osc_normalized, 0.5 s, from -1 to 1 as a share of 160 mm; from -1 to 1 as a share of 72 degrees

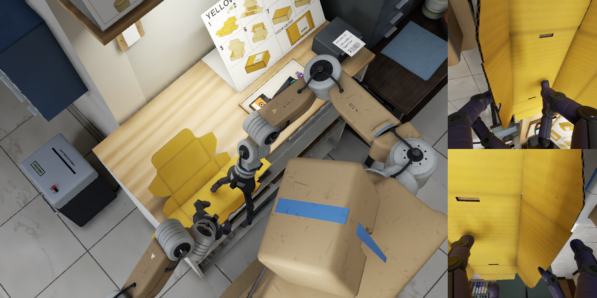R 332 -16 21, -6 47 -88, -100 -3 6, 126, tips 0 -74 146, 0 74 147. L 338 39 53, 32 -46 -83, 95 8 31, 56, tips 0 33 146, 0 -40 147. Base. Camera -8 224 1347, 33 -24 -91, -69 -72 -6

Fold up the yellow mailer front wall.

[0.002, -0.001, -0.001, 0.000, 0.000, 0.000, -0.85, 0.000, -0.006, 0.001, 0.000, 0.000, 0.000, 0.262, 0.004, 0.027, -0.002, -0.003, 0.000, 0.41, 0.000, 0.000, 0.000, 0.000, 0.033, -0.008, 0.000, 0.000, 0.000]
